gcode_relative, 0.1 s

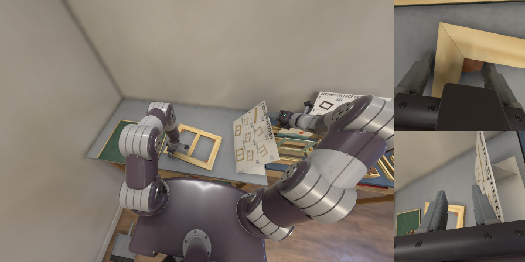R 525 -316 347, 69 39 -62, 4 -87 -50, 40. L 392 244 15, 4 21 -98, 97 -22 -1, 83. Base. Camera 13 10 882, 55 9 -83, 15 -99 0

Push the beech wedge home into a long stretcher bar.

T2 G91 G1 X0.0 Y0.0 Z0.0 A0.0 B-0.2 C0.0 S83.3
